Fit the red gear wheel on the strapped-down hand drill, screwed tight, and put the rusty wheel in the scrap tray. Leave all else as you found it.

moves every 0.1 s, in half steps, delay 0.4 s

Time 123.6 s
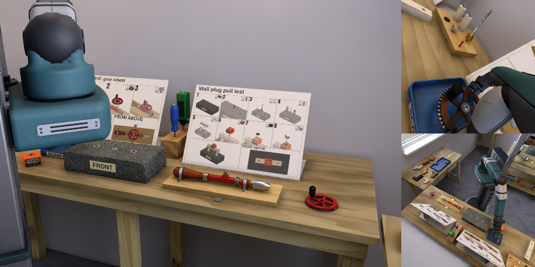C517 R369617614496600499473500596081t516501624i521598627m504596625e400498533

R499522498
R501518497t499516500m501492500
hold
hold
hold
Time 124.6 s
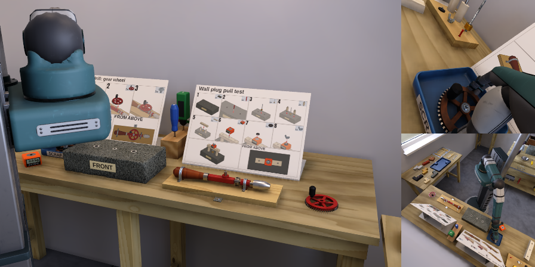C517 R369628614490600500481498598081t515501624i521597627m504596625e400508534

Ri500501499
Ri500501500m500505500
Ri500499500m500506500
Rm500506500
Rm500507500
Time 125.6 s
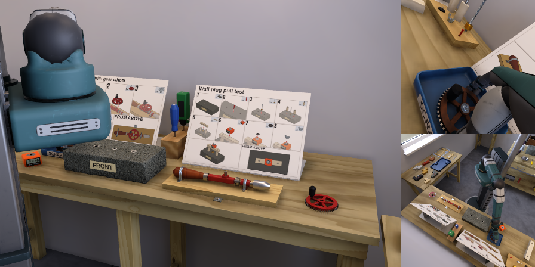C517 R369628614490600500481499598088t515495624i521598626m505599624e400508534

R499480498
R500454500499496496500
R502424499500490494500t500498500i500499500m500501500
R506406494501488491500i500500499m500497500
R524406485500488489500i500501499m500496500
R547418477500492489500i500502499
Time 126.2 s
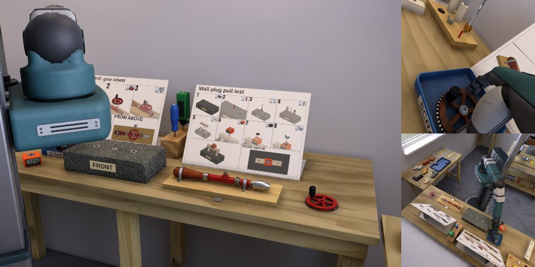C517 R369625614491600499481499598091t515495624i521598626m504604625e400506533

R572448465500502494500i500502500m500498501
R592478456499510498500
R600494453499514498500i500501500
R602498454497516499500m500499500
R604500453497518499500
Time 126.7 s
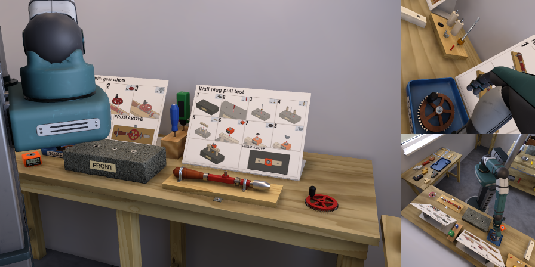C517 R376602610499600501473499596092t515493624i521599625m504601625e403484530

R606500451500518500500
R604500452500518500500
R604500453499520498500
R604500453497520499500
R606500453497522499500
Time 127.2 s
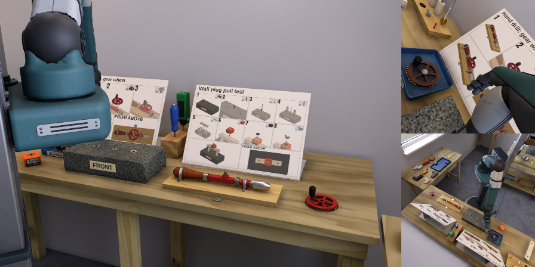C517 R403601597500600500487500599092t515493624i521600625m504600625e415472527

R606500453500522500500
R606500451500522500500
R606500451499524498500
R606500453500524500500
R606500451500526500500
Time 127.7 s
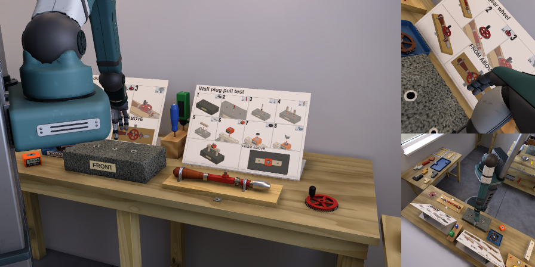C517 R430601584500600500507500600092t515493624i521600625m504600625e429466525

R607500450499526498500
R607500450499526498500
R607500450499526498500
R606500451500526500500
R606498451500526500500
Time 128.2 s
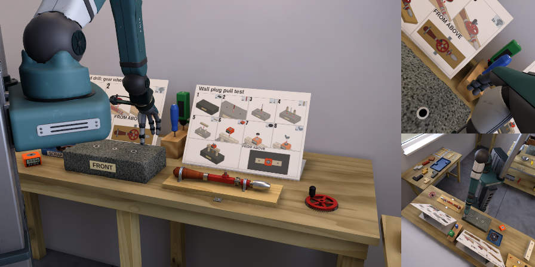C517 R457601570499600500530500596092t515493624i521600625m504600625e445463520

R607500450500526500500
R607500448499526498500
R607502448499526498500
R607504448500526500500
R605506449500526500500
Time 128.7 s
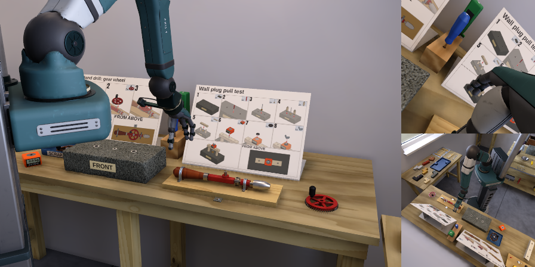C517 R485601557500600501552500585092t515493624i521600625m504600625e461463513

R605506449500524500500
R605508449499522498500
R604510447499522498500
R604512447500522500500
R605512449500520500500
